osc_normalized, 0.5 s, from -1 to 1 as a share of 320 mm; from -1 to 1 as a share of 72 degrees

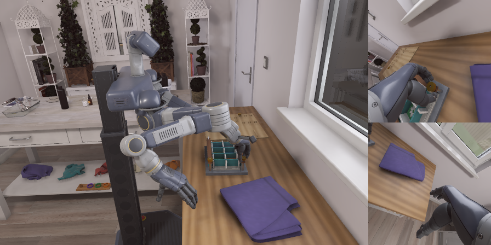R 140 -527 201, 0 0 -100, 96 -27 0, 96, tips 15 -12 123, 21 106 124, 4 106 125, -13 107 122, -28 104 102. L 501 -162 93, 3 2 -100, -72 -69 -4, 33, tips 15 -23 124, 24 -71 125, 6 -71 125, -10 -40 66, -22 -39 60. Base. Camera 113 -1178 755, 10 91 -40, 99 -13 -5

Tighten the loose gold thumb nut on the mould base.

[0.000, 0.000, 0.000, 0.000, 0.000, 0.000, -1.00, 0.000, 0.000, 0.000, 0.000, 0.000, 0.000, 0.000, 0.000, 0.000, 0.000, 0.000, 0.000, 0.000, 0.000, 0.000, -0.003, 0.001, -0.003, 0.000, 0.001, 0.239, 0.33, 0.000, 0.000, 0.000, 0.000, 0.000, 0.000, 0.000, 0.000, 0.000, 0.000, 0.000, 0.000, 0.000, 0.000, 0.000, 0.000, 0.000, 0.000]
